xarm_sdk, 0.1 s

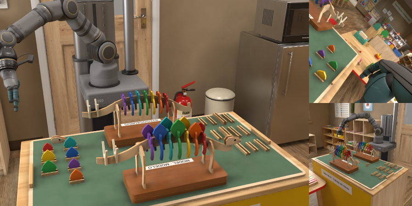R 444 -365 217, 1 2 -100, 100 -1 1, 43, tips 13 1 105, 13 77 106, 5 37 62. Base. Camera 1560 -263 653, -87 30 -39, 32 95 0
arm.set_servo_cartesian([444.3, -365.2, 216.6, 179.5, -1.1, 89.2])
arm.set_gripper_position(454)
arm.move_thumb(12.9, 1.2, 104.8)
arm.move_index(12.6, 77.3, 105.7)
arm.move_middle(5.4, 36.5, 62.5)
base.move(0.0, 0.0, 0.0)

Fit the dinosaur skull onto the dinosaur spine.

arm.set_servo_cartesian([426.1, -337.1, 203.3, 179.5, -1.0, 89.2])
arm.set_gripper_position(300)
arm.move_thumb(12.9, 11.2, 104.7)
arm.move_index(12.6, 67.3, 105.7)
arm.move_middle(5.5, 36.5, 62.6)
base.move(0.1, -0.2, 0.0)
